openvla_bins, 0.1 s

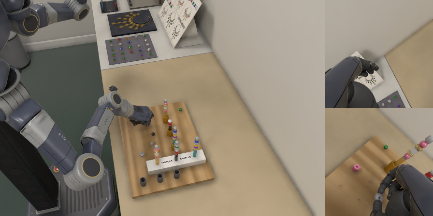R -85 68 1201, 3 64 77, 94 -28 19, 5, tips 18 32 106, 18 60 108, 7 45 65, -10 42 58, -21 41 52. L -148 -480 1183, 1 67 74, -97 18 -15, 96, tips 15 12 123, 21 -106 124, 4 -106 125, -13 -107 122, -28 -104 102. Base. Camera 974, -1 -67 -74

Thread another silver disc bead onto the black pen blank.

128 131 131 128 128 128 0 128 128 128 128 128 128 128 128 128 128 128 128 128 128 128 128 128 128 128 128 128 255 128 128 128 128 128 128 128 128 128 128 128 128 128 128 128 128 128 128
